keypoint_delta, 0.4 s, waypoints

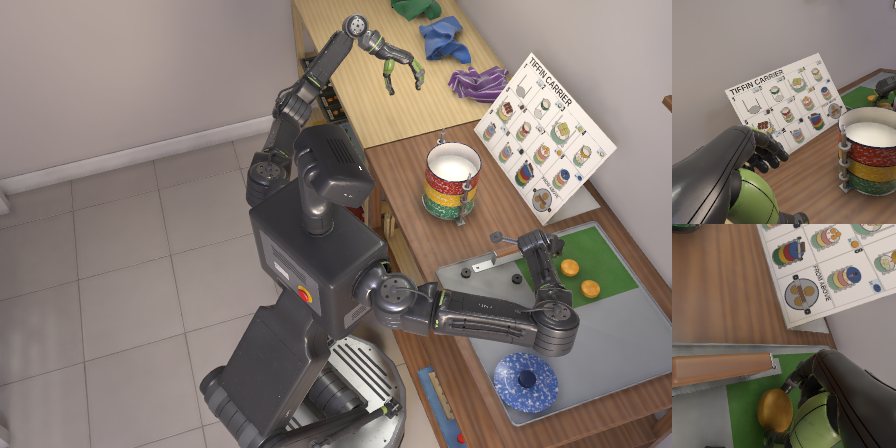R 501 1441 945, 19 98 -12, 47 2 89, 27, tips 15 18 124, 15 74 125, 6 44 65, -10 41 58, -21 41 52. L 154 1217 1407, 19 89 -42, -98 18 -6, 60, tips 15 -9 125, 21 -85 125, 4 -84 125, -12 -85 122, -27 -87 109. Base. Camera 2286, -3 80 60, 100 4 0

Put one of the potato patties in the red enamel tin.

R479438519511500516494499491t501507499i501493499m500500499r499501499l500500500 L500500500501500500501500500t500500500i500500500m500500500r500500500l500500500 B500500500
